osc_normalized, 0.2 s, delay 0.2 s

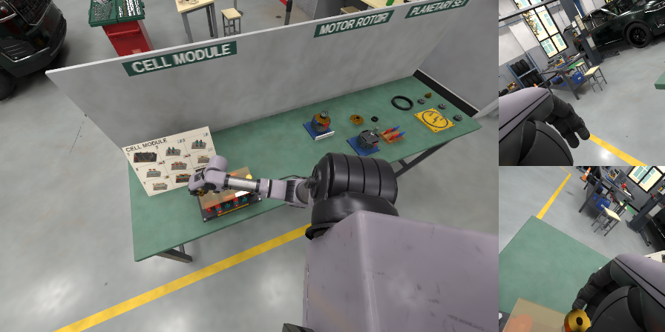R 463 -366 964, 0 0 -100, 96 29 0, 20, tips 15 30 124, 22 66 125, 5 64 125, -12 43 55, -28 40 51. L 229 276 1057, 30 -14 -94, -95 -10 -29, 42, tips 15 -18 124, 23 -75 125, 5 -75 125, -13 -76 122, -34 -76 109. Base. Camera 173 -67 1787, 10 -51 -86, -98 -19 0

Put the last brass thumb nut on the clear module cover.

[0.004, 0.001, -0.029, 0.000, 0.000, 0.000, 0.89, 0.000, 0.000, 0.000, 0.000, 0.000, 0.000, 0.000, 0.000, 0.000, 0.000, 0.000, 0.000, 0.000, 0.000, 0.000, 0.000, 0.000, 0.000, 0.000, 0.000, 0.000, 0.13, 0.000, 0.000, 0.000, 0.000, 0.000, 0.000, 0.000, 0.000, 0.000, 0.000, 0.000, 0.000, 0.000, 0.000, 0.000, 0.000, 0.000, 0.000]
